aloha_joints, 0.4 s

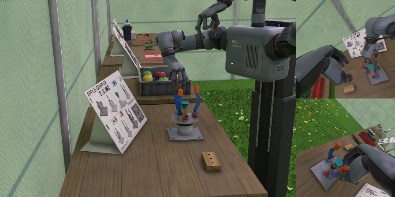R joints 48 65 -35 126 97 -72 -14, 470 -84 1085, -4 -2 -100, 17 98 -3, 34, tips 17 20 123, 26 71 125, 6 70 125, -13 42 61. L joints 135 80 -92 114 -69 72 -137, 418 49 1322, 0 0 -100, -94 35 -1, 32, tips 17 -22 123, 26 -71 124, 6 -71 124, -13 -40 67. Torso joints 703. Base. Camera 1452 1181 1510, -52 -80 -29, -84 55 -2
[2.365, 1.404, -1.609, 1.986, -1.205, 1.260, -2.393, 0.34, 0.017, -0.022, 0.123, 0.026, -0.071, 0.124, 0.006, -0.071, 0.124, -0.013, -0.040, 0.067, 0.843, 1.133, -0.618, 2.203, 1.698, -1.260, -0.247, 0.35, 0.017, 0.020, 0.123, 0.026, 0.071, 0.125, 0.006, 0.070, 0.125, -0.013, 0.042, 0.061, 0.703, 0.000, 0.000, 0.000]

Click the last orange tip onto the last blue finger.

[2.365, 1.404, -1.609, 1.987, -1.205, 1.260, -2.393, 0.34, 0.017, -0.022, 0.123, 0.026, -0.071, 0.124, 0.006, -0.071, 0.124, -0.013, -0.040, 0.067, 0.847, 1.133, -0.615, 2.202, 1.703, -1.264, -0.246, 0.34, 0.017, 0.021, 0.123, 0.025, 0.072, 0.124, 0.006, 0.071, 0.125, -0.013, 0.041, 0.066, 0.703, 0.000, 0.000, 0.000]
